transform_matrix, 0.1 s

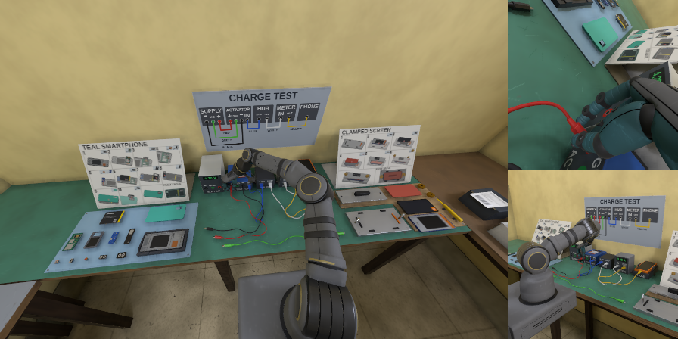R 560 213 50, 7 0 -100, -6 100 0, 5, tips 15 27 105, 22 46 105, 1 44 103. Base. Head -6 44. Camera 21 151 689, 72 -7 -70, -10 -99 0
matrix: -0.996 -0.057 0.066 0.560 -0.057 0.998 0.005 0.213 -0.066 0.001 -0.998 0.050; gripper: 0.005; thumb: 0.015 0.027 0.105; index: 0.022 0.046 0.105; middle: 0.001 0.044 0.103
base: 0.000 0.000 0.000
head: -0.101 0.769

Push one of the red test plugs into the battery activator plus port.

matrix: -0.996 -0.055 0.069 0.567 -0.055 0.998 0.004 0.211 -0.069 0.000 -0.998 0.050; gripper: 0.000; thumb: 0.015 0.053 0.095; index: 0.017 0.034 0.099; middle: 0.004 0.034 0.098
